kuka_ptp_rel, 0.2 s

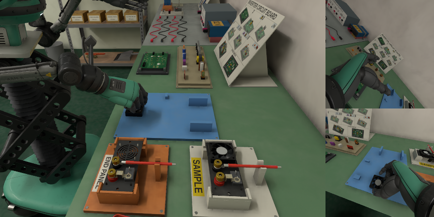R joints -43 38 31 128 59 -41 30, 362 -343 40, 19 49 -85, 93 -36 0, 33, tips 15 14 124, 15 80 125, 6 43 74, -10 40 66, -21 39 59. L joints 4 15 -23 144 6 -58 96, 447 10 268, 41 -88 -21, -88 -45 13, 96, tips 15 12 123, 21 -106 124, 4 -106 125, -13 -107 122, -28 -104 102. Torso joints 235. Camera 301 -926 399, 21 80 -56, 96 -27 -3

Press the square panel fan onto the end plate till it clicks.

R: PTP_REL {A1 0.89, A2 0.21, A3 -1.52, A4 -1.64, A5 -0.19, A6 1.08, A7 -0.69}
R: GRIP(33.4)
L: PTP_REL {A1 -0.04, A2 0.02, A3 0.01, A4 0.05, A5 0.00, A6 0.01, A7 0.00}
